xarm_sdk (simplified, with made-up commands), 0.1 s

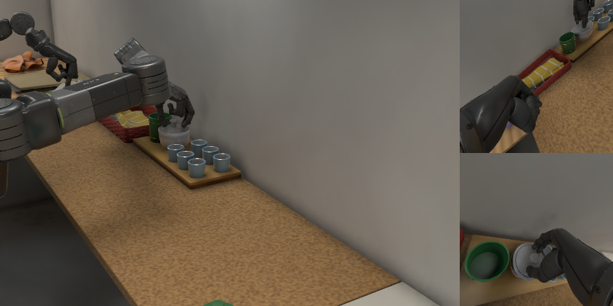R 638 -35 99, 2 1 -100, 73 -69 1, 38, tips 16 20 125, 24 74 126, 7 73 125, -10 41 63, -22 40 58. L 539 355 152, -5 -9 -99, -90 44 0, 0, tips 21 -44 81, 17 -48 125, 6 -43 74, -10 -40 66, -22 -39 60. Base. Camera -392 -1237 602, 68 65 -35, 69 -72 0
right.set_servo_cartesian([638.0, -34.8, 99.3, 179.6, -1.0, 46.7])
right.set_gripper_position(339)
right.move_thumb(15.5, 20.1, 124.5)
right.move_index(23.5, 73.6, 125.6)
right.move_middle(6.7, 73.1, 125.5)
right.move_ring(-9.9, 40.6, 63.2)
right.move_little(-21.9, 39.8, 57.7)
left.set_servo_cartesian([539.4, 355.0, 152.2, -179.9, -6.0, -116.3])
left.set_gripper_position(0)
left.move_thumb(20.7, -44.4, 80.6)
left.move_index(17.2, -48.0, 124.6)
left.move_middle(6.1, -43.3, 74.4)
left.move_ring(-10.3, -40.2, 66.4)
left.move_little(-22.2, -38.9, 59.5)
base.move(0.0, 0.0, 0.0)

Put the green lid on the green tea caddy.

right.set_servo_cartesian([638.1, -34.8, 99.2, 179.6, -1.0, 46.7])
right.set_gripper_position(342)
right.move_thumb(15.4, 20.3, 124.5)
right.move_index(23.5, 73.8, 125.6)
right.move_middle(6.7, 73.3, 125.6)
right.move_ring(-9.9, 40.7, 65.7)
right.move_little(-21.6, 39.5, 58.5)
left.set_servo_cartesian([539.7, 354.9, 151.9, -180.0, -6.0, -116.3])
left.move_thumb(20.7, -44.5, 80.6)
left.move_index(17.3, -48.3, 124.2)
left.move_ring(-10.3, -40.2, 66.3)
left.move_little(-22.1, -38.9, 59.5)
